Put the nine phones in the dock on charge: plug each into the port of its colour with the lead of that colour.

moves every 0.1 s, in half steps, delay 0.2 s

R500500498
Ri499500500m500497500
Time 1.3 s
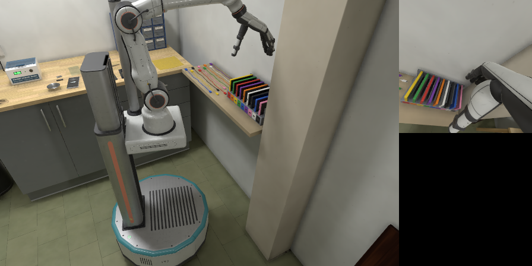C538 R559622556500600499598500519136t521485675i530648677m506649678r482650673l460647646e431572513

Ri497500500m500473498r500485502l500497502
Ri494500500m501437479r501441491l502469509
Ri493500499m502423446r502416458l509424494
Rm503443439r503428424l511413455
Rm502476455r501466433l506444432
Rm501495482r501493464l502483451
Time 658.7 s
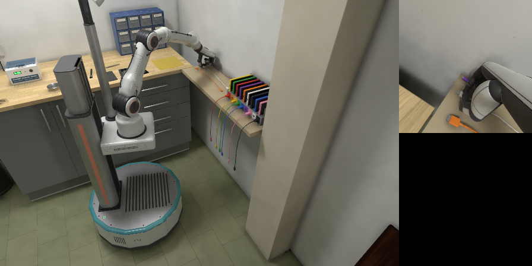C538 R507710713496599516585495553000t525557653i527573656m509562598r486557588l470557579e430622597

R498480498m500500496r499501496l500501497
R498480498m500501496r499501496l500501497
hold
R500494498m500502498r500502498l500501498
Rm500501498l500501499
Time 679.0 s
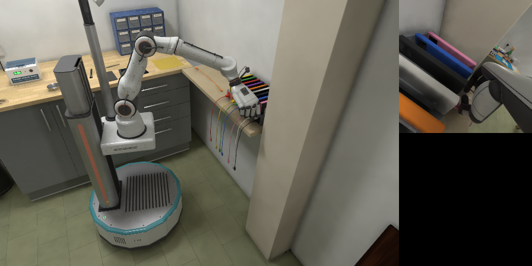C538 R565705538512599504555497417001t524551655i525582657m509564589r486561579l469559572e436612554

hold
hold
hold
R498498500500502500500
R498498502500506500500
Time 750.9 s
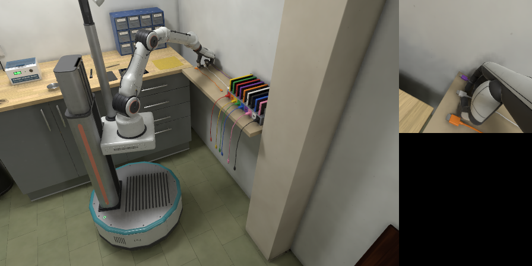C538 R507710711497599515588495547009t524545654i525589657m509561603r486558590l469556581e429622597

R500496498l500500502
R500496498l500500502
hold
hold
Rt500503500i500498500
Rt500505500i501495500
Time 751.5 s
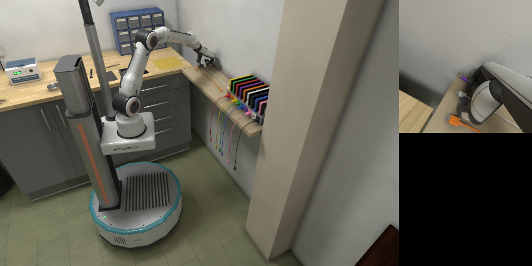C538 R507710711497599515588495547009t524545654i525589656m509562605r486558593l469556585e429622597

hold
Rt500503500i501495500
Rt500502500i500495500
Rt500502500i500495500
Rt500503500i500495500
Rt500500499i500498499
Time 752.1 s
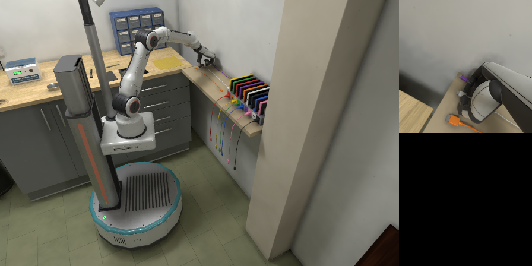C538 R507710711497599515588495547001t524550655i526583657m509562605r486558593l469556585e429622597

Rt501504497i501496497m500500497r500500497l501500497
Rt501507496i502493495m500499495r500500496
Rt501508496r500500496l501501496
Rt500509496i501492496m500500495r500500496l501501496
R498498498t501509496m500500495r499500496
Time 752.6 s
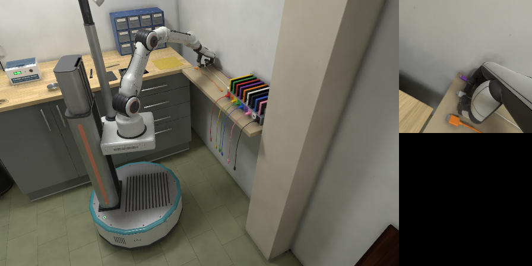C538 R507710711497599515588495547001t525550655i526581657m509562603r486558591l470556582e429622597

R498500498r499500496l501501497
Rm500500496r500501496l500501497
R498500498m500500496r500501496l500501497
R498500498
Rm500500496r500501496l500501497
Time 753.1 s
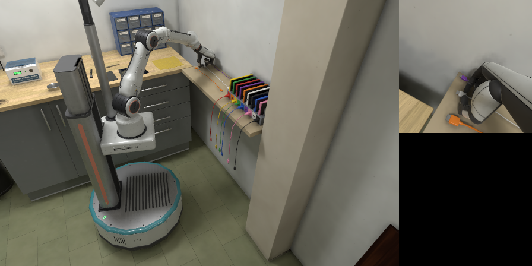C538 R507710711497599515588495547000t524550655i526581657m509561596r486558585l470558577e429622597

hold
Rm500501497r499502498l500501497
hold
R500498498m500502499r499502499
hold
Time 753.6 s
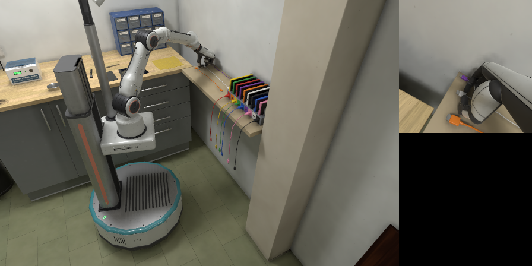C538 R507710711497599515588495547001t524550655i526581657m509562590r486560580l469559572e429622597

R500500496
hold
R498500498
hold
hold
R498494498
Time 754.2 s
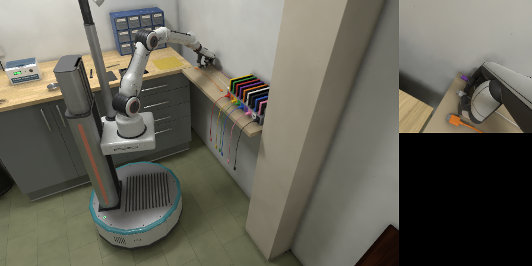C538 R507710711497599515588495547001t525550655i526581657m509564589r485561580l469559572e429622597

R498488498
R498480498
R498476498
R498482498
hold
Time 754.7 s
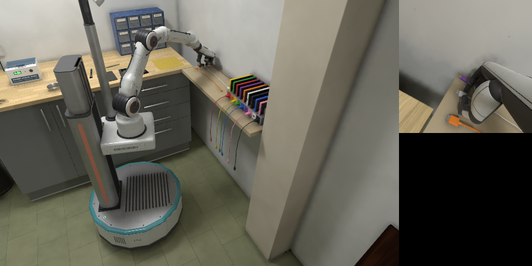C538 R507708711497599515588495547001t525550655i526581657m509564589r485561580l469559572e429621597

R500496498
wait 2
R498496496
R498492496
R498482496
R498474494
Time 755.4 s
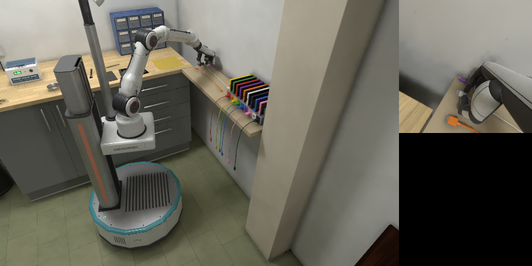C538 R507706711497599515588495547001t525550655i526581657m509564589r485561580l469559572e428621597

R497464490500504500500
R499454486500506500500
R499438482500508500500
R498426478500510500500
R496416474500512500500
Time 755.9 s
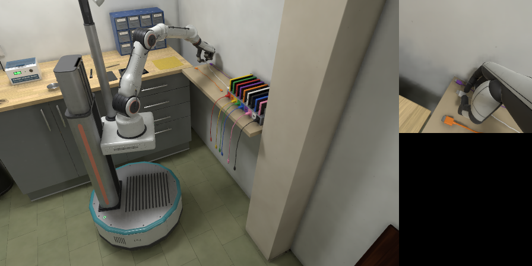C538 R507698709498599516589495545001t525550655i526581657m509564589r485561580l469559572e427619594

R498406470498512500500
R497392466498514500500
R499382462498518500500
R499376458498520500500
R500374456498522500500
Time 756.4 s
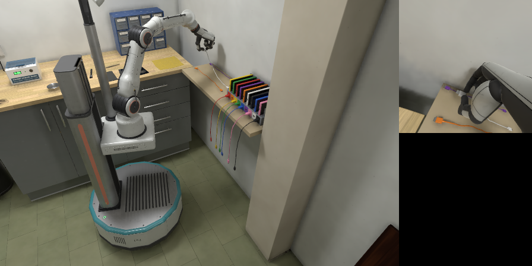C538 R507673702500599516594495533001t525550655i526581657m509564589r485561580l469559572e423615589

R500372452498522498500
R500376450498522498500
R499384444498522500500
R499400438496522502500
R500410430496524500500
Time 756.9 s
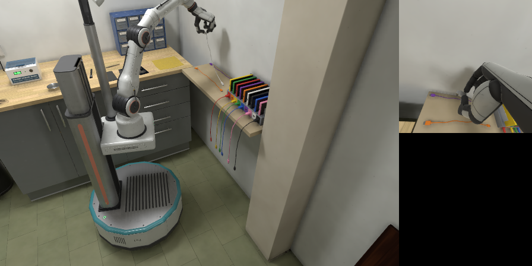C538 R508640689504599516599493513001t525550655i526581657m509564589r485561580l469559572e421613587

R502422422498526500500
R501434412498526500500
R502446405498526500500
R502458396496528500500
R501472390496528502500
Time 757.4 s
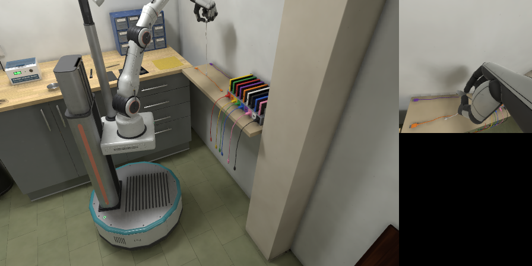C538 R509618669508599515599494490001t525550655i526581657m509564589r485561580l469559572e422613586

R502484381498530502500
R504492373498530500500
R504496371496530500500
R502498371496530500500
R504500373496530500500
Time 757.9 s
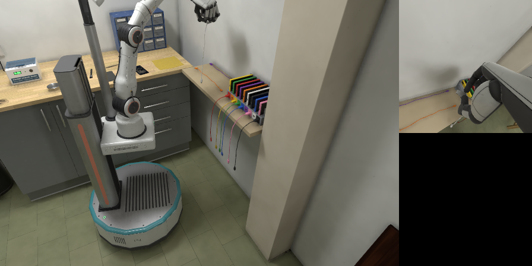C538 R511613639511598513593494464001t525550655i526581657m509564589r485561580l469559572e416607572

R504500371496530502500
R506504371496530502500
R508512379496528500500
R513522385496526500500
R517530390496522500500
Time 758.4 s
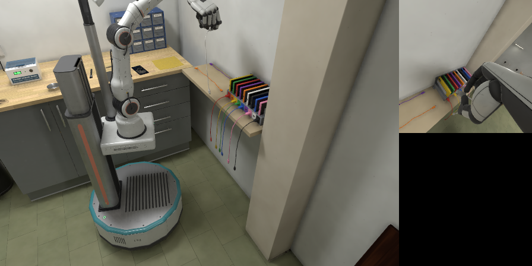C538 R513614606514599510580495440001t525550655i526581657m509564589r485561580l469559572e407604558

R521540394496520500500
R526548398498518500500
R530556403498516500500
R533566409496514500500
R537576415496512500500
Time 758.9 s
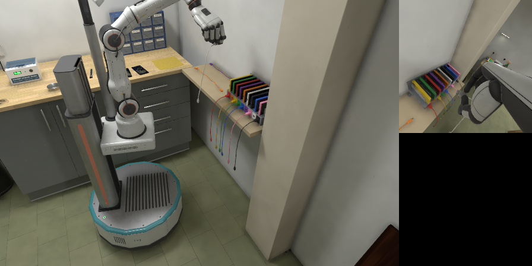C538 R519624578515599507568495427001t525550655i526581657m509564589r485561580l469559572e399603552

R540582421498510498500
R544590422498508498500
R542590424498508498500
R544594424498508500500
R544592428498506498500
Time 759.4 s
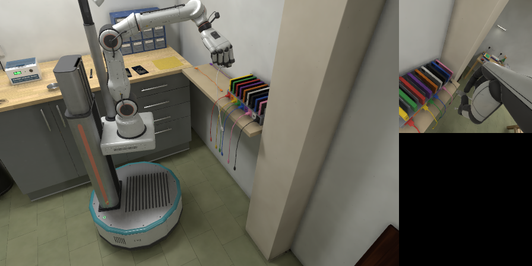C538 R530645557515599505562495421001t525550655i526581657m509564589r485561580l469559572e397603552

R543592434498506498500
R541590440498506498500
R540586451
R539582459498504498500
R537578467498504498500
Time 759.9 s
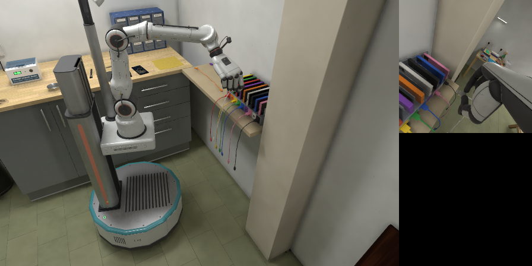C538 R542669540514599504558495418001t525550655i526581657m509564589r485561580l469559572e406604553

R538574475498504498500
R535570483
R531566491
R526556498
R522546504
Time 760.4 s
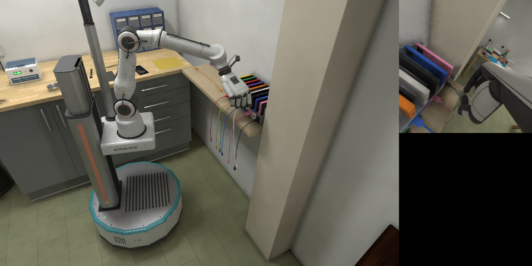C538 R552689533514599503556495417001t525550655i526581657m509564589r485561580l469559572e419606553

R519538507
R515532507
R512524505
R510518503
R506510502
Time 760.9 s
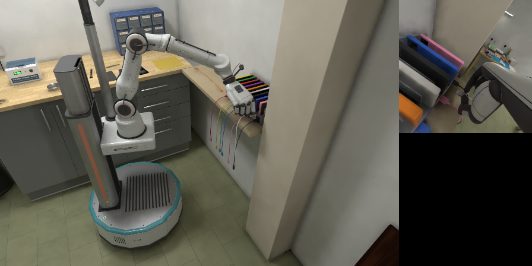C538 R558700535514599503556494417001t525550655i526581657m509564589r485561580l469559572e427608553

R502506502
hold
hold
R498498498
hold
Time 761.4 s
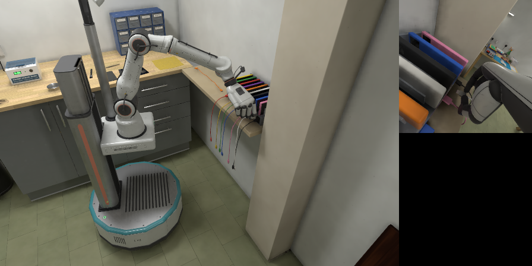C538 R559703535515599503556494417001t525550655i526581657m509564589r485561580l469559572e430609553

hold
hold
hold
R498498500
R498498502
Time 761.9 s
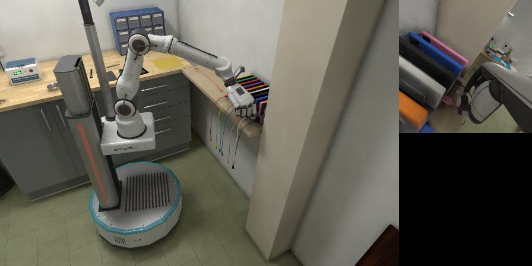C538 R559703535515599503556494417001t525550655i526581657m509564589r485561580l469559572e430609553

hold
hold
hold
R502502502
R508504503498502502500
R513506507
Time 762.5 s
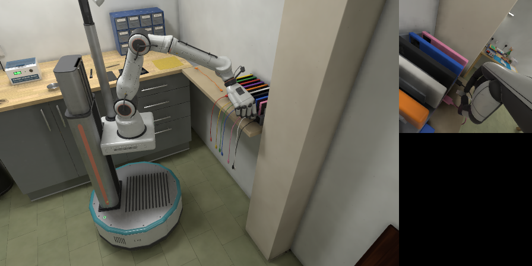C538 R560703535515599503556494417001t525550655i526581657m509564589r485561580l469559572e430609553

R513508507498500502500
R508506505
R508500503t500509496
R504498502500500500500
R502498502
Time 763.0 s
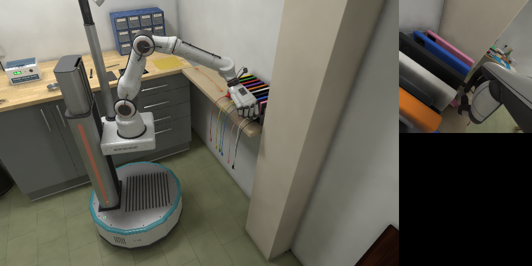C538 R563705537513599502555494417001t525550655i526581657m509564589r485561580l469559572e434611554

hold
hold
hold
R498498498500502500500
R500498498500506500500
R500498498500508500500
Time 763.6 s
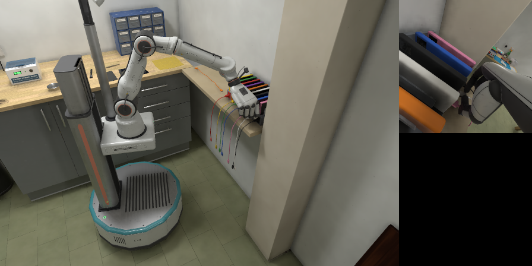C538 R564705537513599502555494417001t524550655i526581657m509564589r485561580l469559572e435611554

R500498500500506500500
R498498500500504500500
R500498500
hold
R500498500
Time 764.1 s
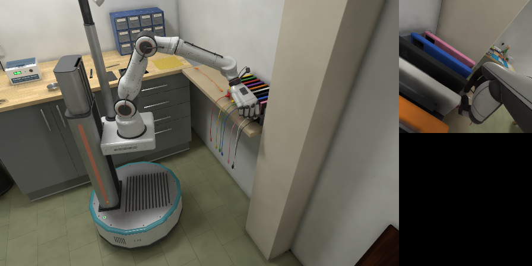C538 R564705537513599501551494414001t524550655i526581657m509564589r485561580l469559572e437612555

R500498500
R500498500
hold
R498498500
hold
hold
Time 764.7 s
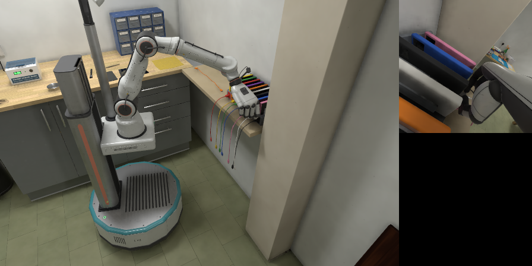C538 R564705537513599501551494414001t524550655i526581657m509564589r485561580l469559572e437612555

hold
hold
R500498500
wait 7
R500498498
hold
hold
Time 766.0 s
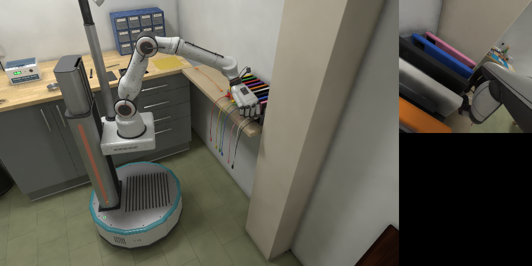C538 R565705537513599501551494414001t523550655i526581657m509564589r485561580l469559572e438612555

hold
R498498498
hold
R498498498
R498498498
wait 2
Rt502509496i501493497
hold
R500498500
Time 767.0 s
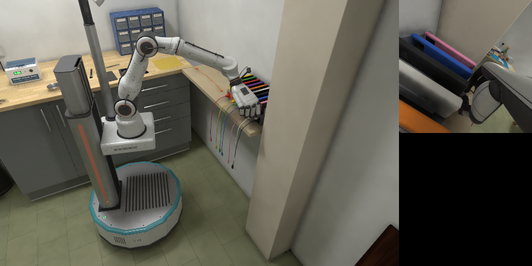C538 R565705537513599501551494414001t523550655i526581657m509564589r485561580l469559572e438612555

hold
hold
hold
R498498502500502500500
hold
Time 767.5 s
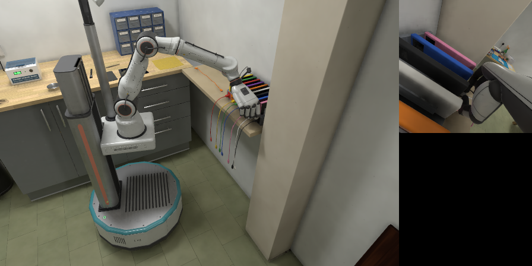C538 R565705537513599501551494414001t523550655i526581657m509564589r485561580l469559572e438612555

R498498502500502500500
R498498504500502500500
R498498504500502500500
R498498502500502500500
R498498502
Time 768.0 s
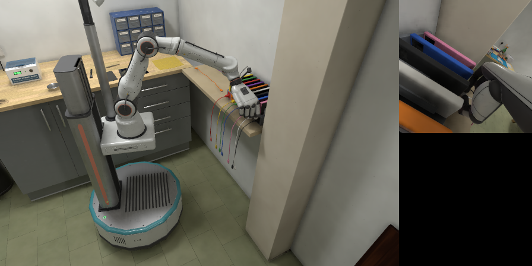C538 R565705537513599501549494413001t524550655i526582657m509564589r485561580l469559572e438612555

hold
hold
hold
R498498500
R496498502
hold
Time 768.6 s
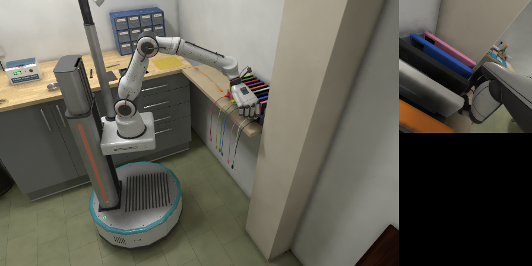C538 R565705538513599501548494413001t524550655i525582657m509564589r485561580l469559572e438613555

hold
R498498500
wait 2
R496498498
R494498498
R494498498
